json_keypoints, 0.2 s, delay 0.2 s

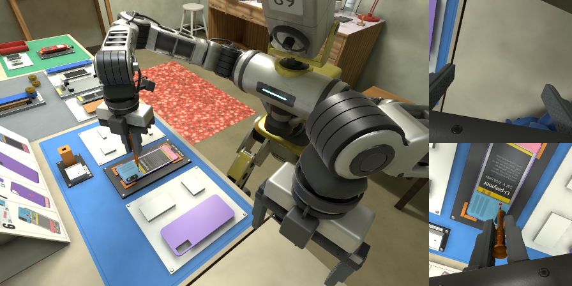R 456 -166 99, 0 0 -100, -49 87 0, 13. L 450 250 177, 0 0 -100, 0 100 0, 110. Base. Camera 661 275 523, -56 -49 -66, -68 73 4
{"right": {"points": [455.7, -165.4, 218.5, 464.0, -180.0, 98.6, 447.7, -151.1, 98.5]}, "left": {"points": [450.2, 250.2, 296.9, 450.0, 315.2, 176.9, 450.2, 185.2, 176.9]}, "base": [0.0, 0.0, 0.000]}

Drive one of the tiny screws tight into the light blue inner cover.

{"right": {"points": [455.7, -165.3, 215.1, 460.7, -174.2, 95.1, 451.0, -156.7, 95.1]}, "base": [0.1, 0.1, 0.000]}
